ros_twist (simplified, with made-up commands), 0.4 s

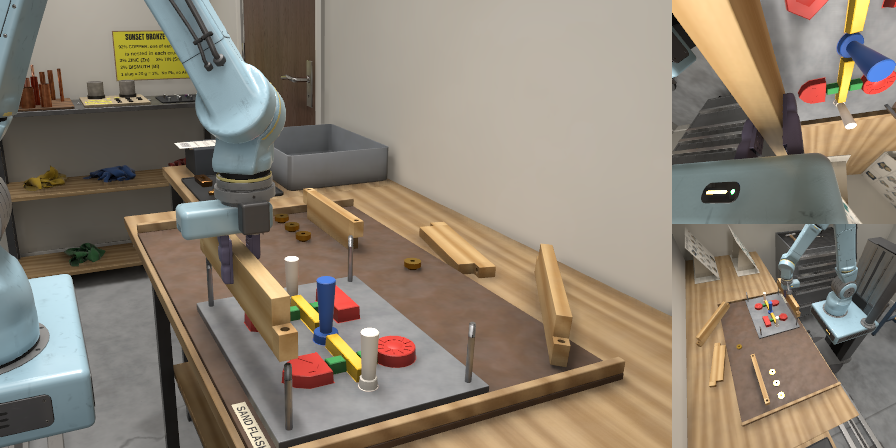R 372 -125 138, 0 0 -100, 100 -1 0, 19. Base. Camera 162 -840 445, 39 86 -32, 91 -41 1

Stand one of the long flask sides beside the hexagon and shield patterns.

twist: {linear: {x: 0.001, y: -0.009, z: -0.018}, angular: {x: 0.00, y: 0.00, z: 0.04}}
gripper: {position: 0.000}
cmd_vel: {linear: {x: 0.000, y: 0.000}, angular: {z: 0.000}}
